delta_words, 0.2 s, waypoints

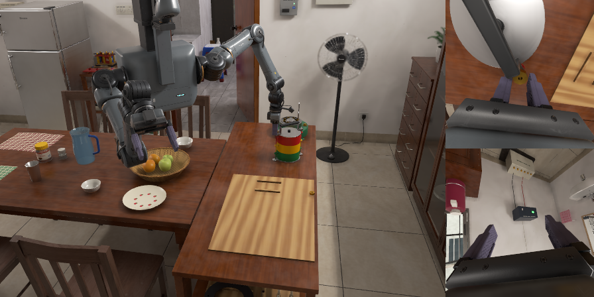R -205 523 1010, 35 62 -70, 90 0 45, 94. L 266 957 2037, 0 100 -1, -20 -1 -98, 31. Base. Camera 1144, -2 46 89, 100 3 0

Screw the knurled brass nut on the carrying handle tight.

R right 0 L left 1 near 4 ccw 28 open 7 B500500500
